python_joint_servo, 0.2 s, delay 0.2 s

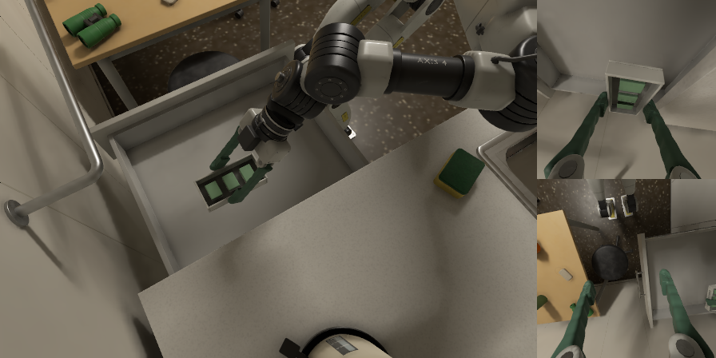R joints 167 1 -91 97 -84 43 -172, 433 17 393, 0 0 -100, 0 100 0, 124. L joints 122 62 -87 104 -61 -25 125, 715 424 182, 63 -1 -78, 1 100 0, 69. Torso joints 360. Camera 776 689 805, -20 -33 -92, -87 50 0
right.servo_j([2.914, 0.023, -1.589, 1.691, -1.459, 0.758, -3.007])
right.gripper.move(0.124)
left.servo_j([2.138, 1.079, -1.524, 1.820, -1.063, -0.429, 2.180])
left.gripper.move(0.069)
torso.move(0.360)

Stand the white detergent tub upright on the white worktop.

right.servo_j([2.916, 0.022, -1.589, 1.690, -1.460, 0.759, -3.008])
left.servo_j([2.188, 1.223, -1.499, 1.723, -1.059, -0.277, 1.981])
left.gripper.move(0.058)
